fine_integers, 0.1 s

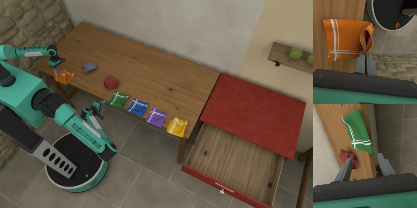R 376 -251 874, 78 0 -62, -62 0 -78, 59. L 468 269 910, -24 0 -97, -97 0 24, 2. Base. Camera -219 -1088 2385, 45 27 -85, 46 -88 -4
37581,-25121,87380,-16838,16797,-8124,5898,46788,26897,90971,20925,-20889,-2508,223,0,0,0

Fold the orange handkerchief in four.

37574,-25144,87369,-16837,16794,-8124,5898,49646,26890,89434,20086,-20222,-3794,39,2,-1,0
